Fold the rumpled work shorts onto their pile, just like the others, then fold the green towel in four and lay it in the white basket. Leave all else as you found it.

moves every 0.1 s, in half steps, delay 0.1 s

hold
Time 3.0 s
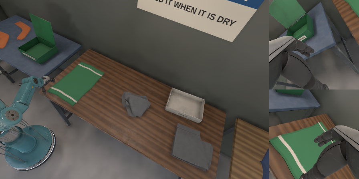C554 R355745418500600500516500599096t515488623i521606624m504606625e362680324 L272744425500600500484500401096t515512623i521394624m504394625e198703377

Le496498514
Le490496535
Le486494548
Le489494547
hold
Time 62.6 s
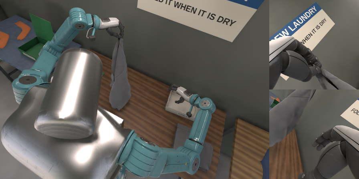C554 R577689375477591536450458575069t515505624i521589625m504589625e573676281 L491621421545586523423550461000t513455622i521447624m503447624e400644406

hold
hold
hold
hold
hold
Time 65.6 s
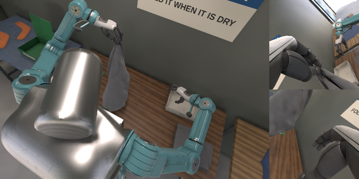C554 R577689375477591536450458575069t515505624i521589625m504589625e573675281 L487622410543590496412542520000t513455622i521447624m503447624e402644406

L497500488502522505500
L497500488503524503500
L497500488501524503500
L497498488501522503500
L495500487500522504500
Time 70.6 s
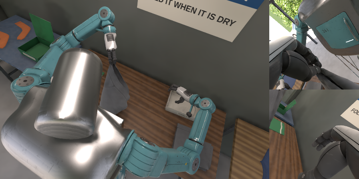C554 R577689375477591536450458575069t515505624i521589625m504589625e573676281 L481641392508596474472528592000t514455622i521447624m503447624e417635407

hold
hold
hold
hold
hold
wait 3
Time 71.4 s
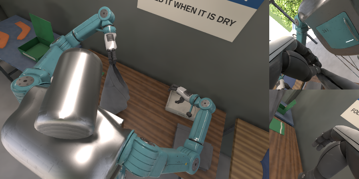C554 R577689375477591536450458575069t515505624i521589625m504589625e573676281 L481641392508596474472528592000t514455622i521447624m503447624e417635407

hold
hold
hold
hold
hold
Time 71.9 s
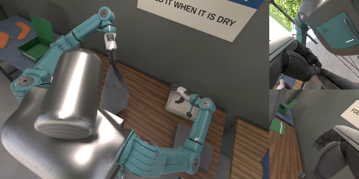C554 R577689375477591536450458575069t515505624i521589625m504589625e573676281 L481641392508596474472528592000t514455622i521447624m503447624e417635407

hold
hold
hold
hold
hold
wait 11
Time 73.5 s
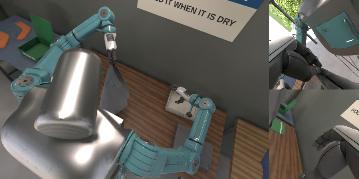C554 R577689375477591536450458575069t515505624i521589625m504589625e573676281 L481641392508596474472528592000t514455622i521447624m503447624e417635407

hold
hold
hold
hold
hold
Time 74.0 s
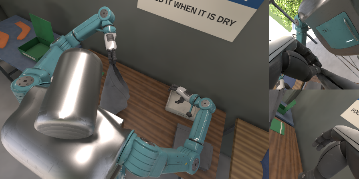C554 R577689375477591536450458575069t515505624i521589625m504589625e573676281 L481641392508596474472528592000t514455622i521447624m503447624e417635407

hold
hold
hold
hold
hold
hold
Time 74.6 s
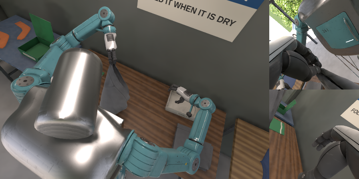C554 R577689375477591536450458575069t515505624i521589625m504589625e573676281 L481641392508596474472528592000t514455622i521447624m503447624e417635407

hold
R474512511491494501500t500503500i500498500m500499500
R447526523482488501500t500506500i500494500m500495500
R435532529477484499500t500506500
R435532529477484499500t500505500i500495500m500495500
R436532527477484499500t500504500i500497500m500499500
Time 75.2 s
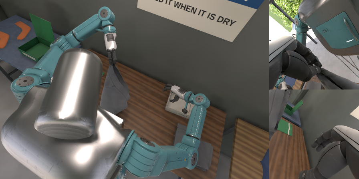C554 R567694379475594522443467575059t515510624i521584625m504585625e572675290 L481641392508596474472528592000t514455622i521447624m503447624e417635407

R436532527478484501500t501515499i500490500m500496500
R434532526478484501500t500502500i500498500m500499500
R434532528478486500500t500498500i500501500m500499500
R435532529477486499500i500505500
R436532527477484499500
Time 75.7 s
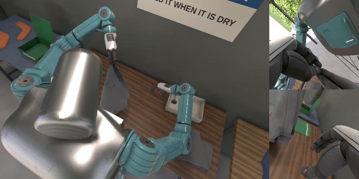C554 R550703385473596498433483572051t515515624i521580625m504582625e566675305 L481641392508596474472528592000t514455622i521447624m503447624e417635407

R434532526478484500500
R434534526478486500500
R434534528478486500500
R439530526478486500500
R462518517487490499500
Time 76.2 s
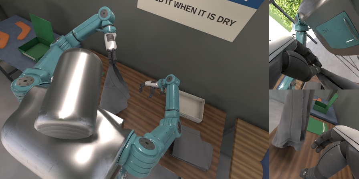C554 R535711391475594477424496565054t515512624i521582625m504582625e558672319 L481641392508596474472527592000t514455622i521447624m503447624e417635407

R487506505
hold
hold
hold
R499500502
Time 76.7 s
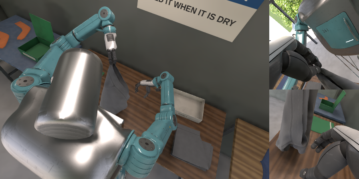C554 R530713392477593471421500562054t515512624i521582625m504582625e554670324 L481641392508596474472528592000t514455622i521447624m503447624e417635407

hold
hold
hold
hold
hold
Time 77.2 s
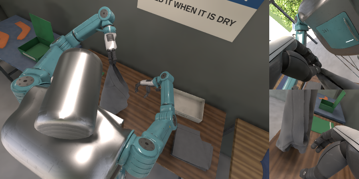C554 R530713392477593471421500562054t515512624i521582625m504582625e554670324 L481641392508596474472528592000t514455622i521447624m503447624e417635407

hold
hold
hold
hold
hold
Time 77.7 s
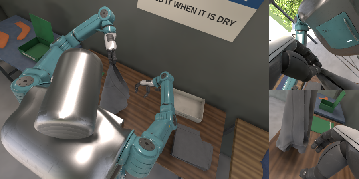C554 R530713392477593471421500562054t515512624i521582625m504582625e554670324 L481641392508596474472528592000t514455622i521447624m503447624e417635407

hold
hold
hold
hold
hold
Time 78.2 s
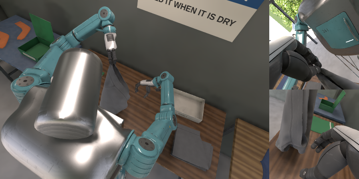C554 R530713392477593471421500562054t515512624i521582625m504582625e554670324 L481641392508596474472528592000t514455622i521447624m503447624e417635407

hold
hold
hold
hold
hold
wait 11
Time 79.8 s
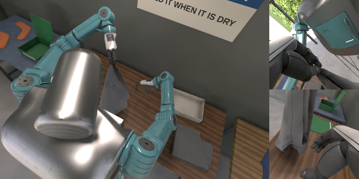C554 R530713392477593471421500562054t515512624i521582625m504582625e554670324 L481641392508596474472528592000t514455622i521447624m503447624e417635407

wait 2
R497500501t500502500i500499500
R486504512497502503500
R475508524493506506500t500511499i500494500m500497500
R466508529493506506500t500502500i500498500m500498500
R466508529493506506500t500506500i500496500m500498500
